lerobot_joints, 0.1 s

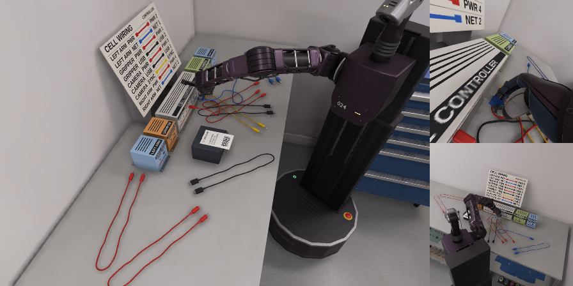R joints 108 12 128 83 10 41 -70, 366 -550 53, 9 -18 -98, -85 -52 2, 10, tips 12 29 104, 20 52 105, 6 53 105, -9 36 47, -18 35 43. Torso joints 632. Base. Camera 993 237 831, -45 -51 -73, -74 67 0
{"j1.pos": 107.9, "j2.pos": 11.7, "j3.pos": 127.9, "j4.pos": 82.7, "j5.pos": 10.1, "j6.pos": 41.5, "j7.pos": -70.3, "grip.pos": 13, "thumb_x.pos": 12.4, "thumb_y.pos": 29.4, "thumb_z.pos": 104.5, "index_x.pos": 20.2, "index_y.pos": 52.2, "index_z.pos": 105.3, "middle_x.pos": 5.9, "middle_y.pos": 52.6, "middle_z.pos": 105.3, "ring_x.pos": -8.9, "ring_y.pos": 36.4, "ring_z.pos": 47.3, "little_x.pos": -18.2, "little_y.pos": 34.6, "little_z.pos": 43.2, "t1.pos": 632.4, "forward.pos": 0.0, "left.pos": 0.0, "turn_left.pos": 0.0}

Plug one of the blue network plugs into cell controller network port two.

{"j1.pos": 107.3, "j2.pos": 12.7, "j3.pos": 127.8, "j4.pos": 80.6, "j5.pos": 10.0, "j6.pos": 42.5, "j7.pos": -70.4, "grip.pos": 0, "thumb_x.pos": 14.0, "thumb_y.pos": 43.1, "thumb_z.pos": 99.6, "index_x.pos": 19.1, "index_y.pos": 45.3, "index_z.pos": 102.4, "middle_x.pos": 5.4, "middle_y.pos": 45.7, "middle_z.pos": 102.3, "ring_x.pos": -8.6, "ring_y.pos": 36.2, "ring_z.pos": 46.9, "little_x.pos": -17.9, "little_y.pos": 34.7, "little_z.pos": 43.3, "t1.pos": 632.4, "forward.pos": -0.1, "left.pos": 0.2, "turn_left.pos": 0.0}
